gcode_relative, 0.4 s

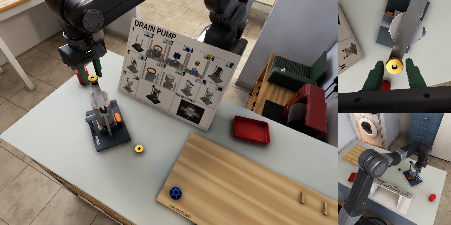R 664 -240 205, 0 0 -100, 98 -19 0, 37. Base. Camera 962 153 646, -55 -22 -80, -48 88 9

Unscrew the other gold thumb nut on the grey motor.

G91 G1 X-0.6 Y-0.4 Z-0.1 A0.0 B0.2 C-51.6 S37.5
